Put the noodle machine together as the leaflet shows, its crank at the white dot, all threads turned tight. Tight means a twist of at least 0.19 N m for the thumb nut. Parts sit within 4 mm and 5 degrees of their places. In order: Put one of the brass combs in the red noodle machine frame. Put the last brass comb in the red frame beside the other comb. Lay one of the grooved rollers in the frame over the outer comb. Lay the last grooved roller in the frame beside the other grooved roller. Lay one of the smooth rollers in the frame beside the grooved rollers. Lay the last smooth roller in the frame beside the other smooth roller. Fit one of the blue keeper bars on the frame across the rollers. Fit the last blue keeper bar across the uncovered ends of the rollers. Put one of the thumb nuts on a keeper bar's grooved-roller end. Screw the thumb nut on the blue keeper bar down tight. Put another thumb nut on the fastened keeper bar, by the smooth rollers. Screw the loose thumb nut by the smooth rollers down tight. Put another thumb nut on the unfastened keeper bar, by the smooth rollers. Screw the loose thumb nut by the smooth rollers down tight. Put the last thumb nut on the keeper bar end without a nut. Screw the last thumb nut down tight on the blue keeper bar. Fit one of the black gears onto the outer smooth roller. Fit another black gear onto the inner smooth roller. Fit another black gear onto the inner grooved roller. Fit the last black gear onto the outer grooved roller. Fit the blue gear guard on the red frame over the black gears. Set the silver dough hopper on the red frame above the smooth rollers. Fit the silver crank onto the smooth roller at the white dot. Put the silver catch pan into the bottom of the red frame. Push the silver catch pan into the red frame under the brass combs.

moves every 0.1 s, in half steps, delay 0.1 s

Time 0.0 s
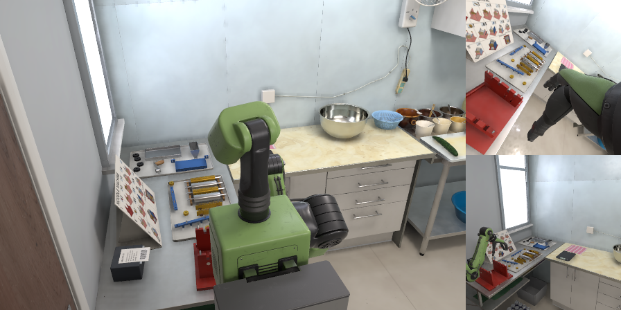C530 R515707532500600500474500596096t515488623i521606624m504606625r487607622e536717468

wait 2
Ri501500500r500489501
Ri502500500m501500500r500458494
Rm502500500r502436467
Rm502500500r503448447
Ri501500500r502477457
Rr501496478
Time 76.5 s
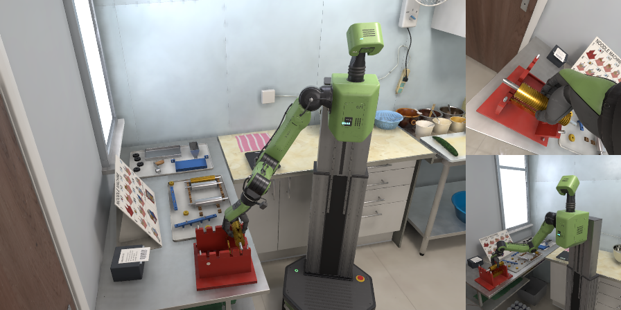C530 R497746530509600503402509485029t514525624i523569625m507569625r490543556e530715604

hold
hold
hold
R500494500
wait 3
R501504499
R501514499500502497500
R501522499
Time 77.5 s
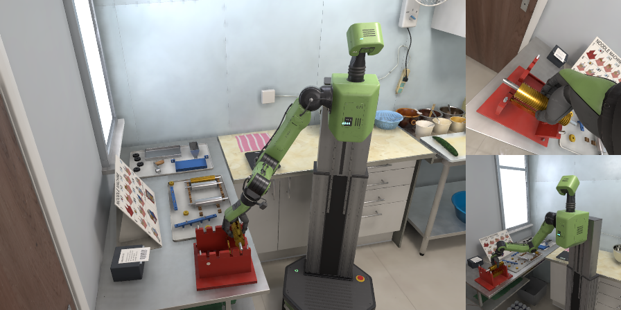C530 R497747530509600503402510485029t514525624i523569625m507569625r490543556e530715604

R500522500500500497500
R501522501t503527491i500487497m498486495
R501522501500500497500
R501524501
R500522500
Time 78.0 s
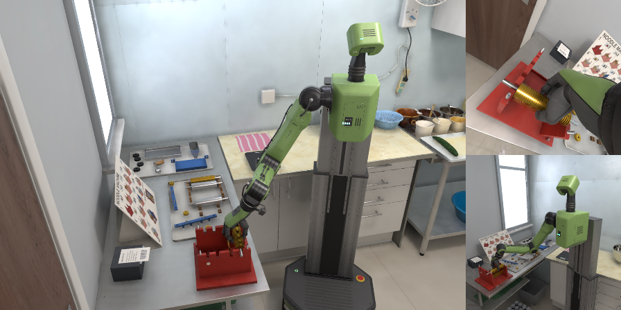C530 R497754530512599503402512486029t514525624i525569625m505569625r490543556e532716604

R501512499
R501500499500500500500
hold
hold
R500502500t501514497i499494499m500493498
Rt501500500i500500501m500499500
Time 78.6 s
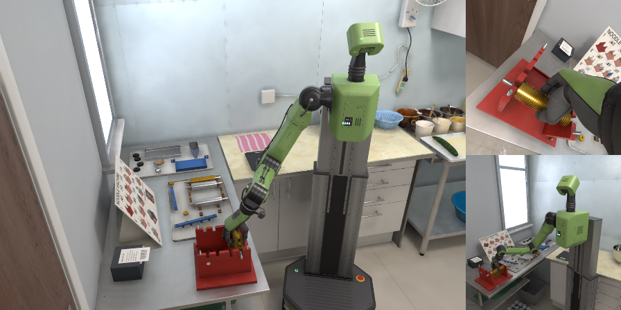C530 R497757530512599503402513486029t514525624i525568625m505569625r490543556e532717604

Rt500499500i500502500m500502500
Rt500498500i500503500m500503500
Rt500497500i500504499m500504500
Rt500496500i500504500m500504500r500499502
Rt501497500i499503500r500499505
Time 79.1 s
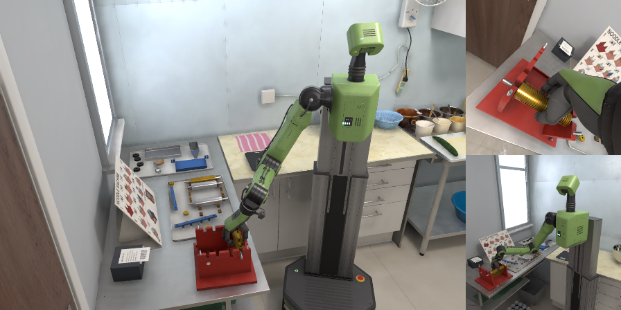C530 R497757530512599503402513486036t514521624i525572626m505573626r490543556e532717604

Rm501501500r500499505
R501492499r500499506
R501476499r500499505
R499464499501500501500t500501501i500499500m500499500r500499505
R497460500501502501500
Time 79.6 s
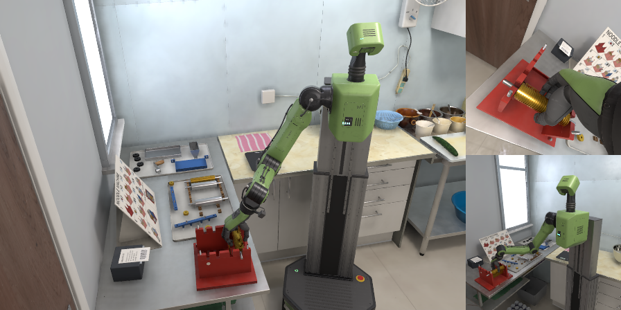C530 R497754530512599503402512486041t515519624i524575626m506574626r490541564e531716603

R492456497501510501500t500501500
R482450489500522497500
R477450484499530496500
R478460485499528496500
R485476492500518497500
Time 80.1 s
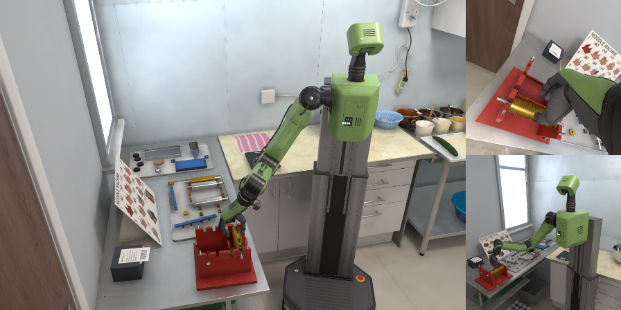C530 R493741527513599501401513503039t515520624i524574626m506574626r490540566e528711595

R494490500
hold
hold
R500500500
hold
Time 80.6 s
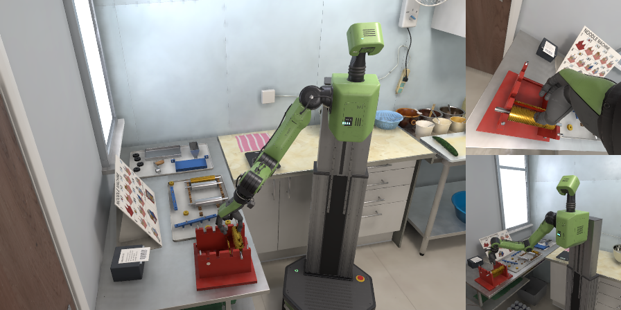C530 R492739527514599501401514508039t515520624i524574626m506574626r490540566e528710594

hold
R499500499
hold
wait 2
B500500498
B502500492
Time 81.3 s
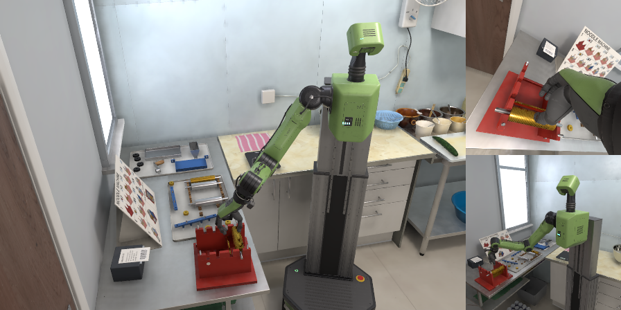C530 R492739526514599501401514508039t515520624i524574626m506574626r490540566e527710593

B504500482
R500502500 B505500472
R499502501 B506500464
B508500456
B510500447
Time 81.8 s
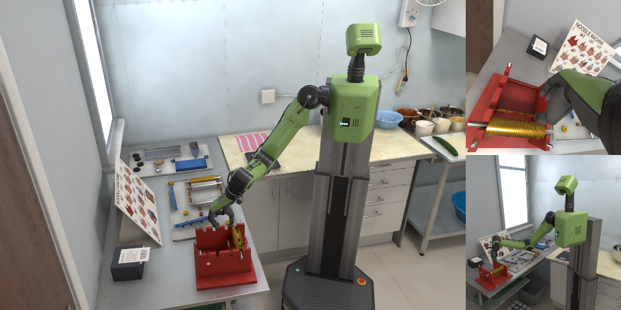C530 R480739539514599499403514519039t515520624i524574626m506574626r490540566e523710601

R500500500500502500500 B512499440
B513499434
B513499430
R499500501 B514499426
B515499422
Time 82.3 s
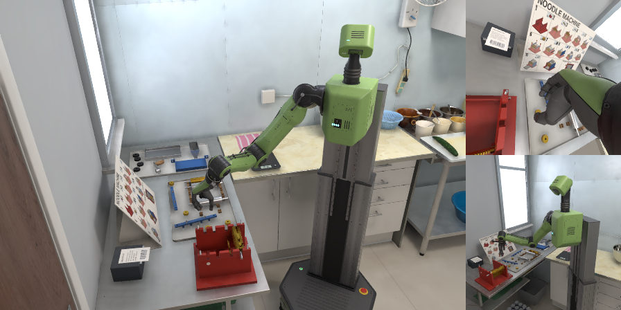C530 R460740570514599495411514543039t515520624i524574626m506574626r490540566e517710620

B516499418
B516499417
B516499417
B515499418
B515499420
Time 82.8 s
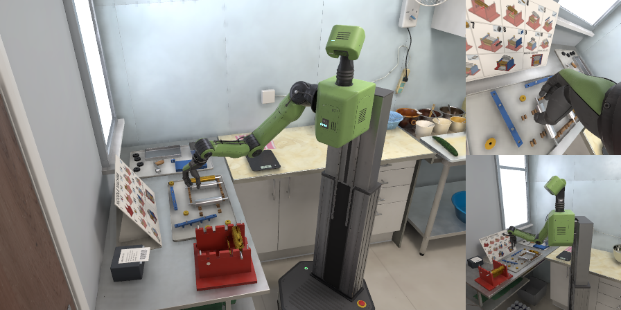C530 R446740613512599492428514568039t515520624i524574626m506574626r490540566e516710644

B515499423
B514499427
B513499432
B512499438
B510499446
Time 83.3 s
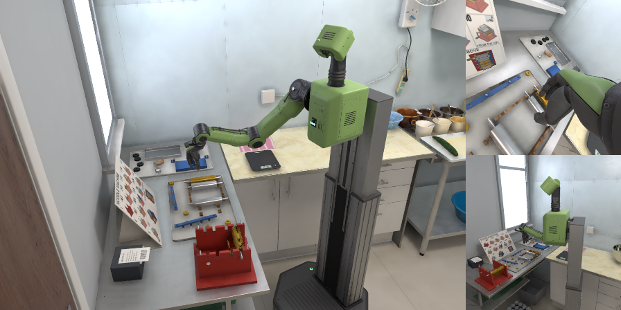C530 R446740653509599489449514585039t515520624i524574626m506574626r490540566e521710664

B509499454
R501498499 B507499462
B506499471
B504499480
R501500499 B502500489
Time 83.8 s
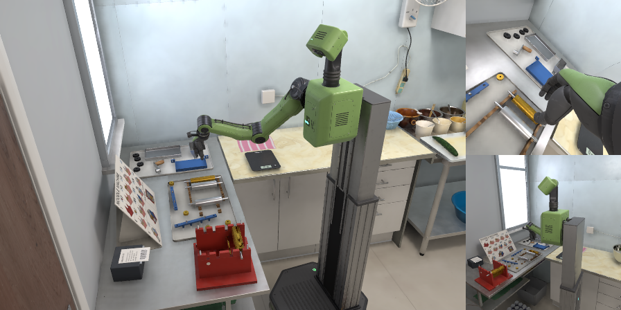C530 R449740673507599488460514591039t515520624i524574626m506574626r490540566e525710674

R500500497500498500500
hold
hold
hold
hold
R500518503499504499500
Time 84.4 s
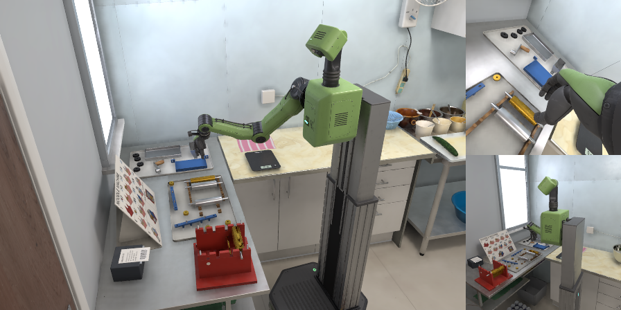C530 R450740674507599488460514591039t515520624i524574626m506574626r490540566e526710674

R498538504496510498500
R497562506496516498500
R495578510493520498500
R497584511493520498500
R500580508494518500500
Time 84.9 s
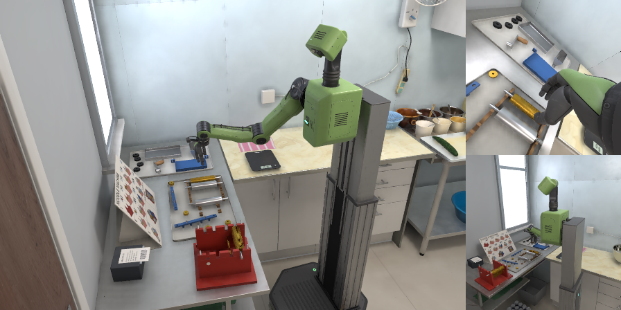C530 R449754675507598482472519594039t515520624i524574626m506574626r490540566e526711671

R500562506496512501500
R500542503497506503500
R501520501
hold
R500500500500500500500
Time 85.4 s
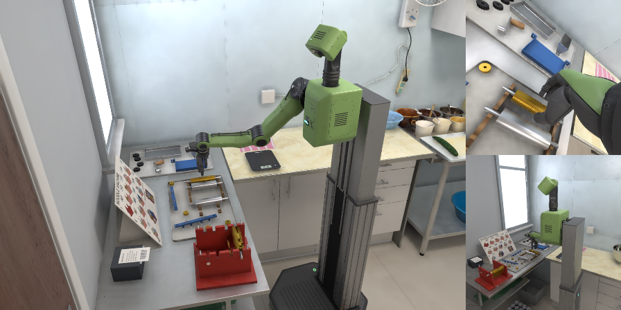C530 R449767676505598479479522595039t515520624i524574626m506574626r490540566e526712669

hold
hold
R501516499
R501534499497500500500
R501542499
R500538500497500500500
